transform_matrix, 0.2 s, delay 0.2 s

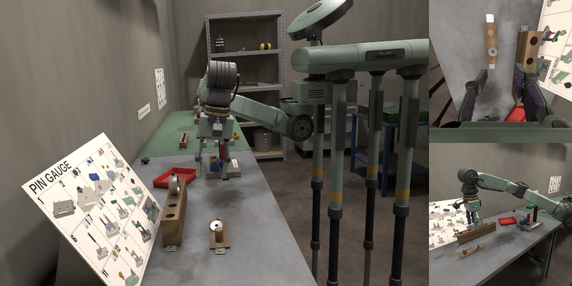R 528 480 167, 16 -1 -99, 98 9 16, 52. Base. Camera 452 1287 446, 8 -97 -25, -100 -6 -7
matrix: -0.091 0.983 0.162 0.528 0.995 0.094 -0.011 0.480 -0.026 0.160 -0.987 0.167; gripper: 0.052
base: 0.000 0.000 0.000

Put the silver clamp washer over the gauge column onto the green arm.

matrix: -0.080 0.997 0.017 0.527 0.960 0.082 -0.268 0.510 -0.269 -0.005 -0.963 0.135
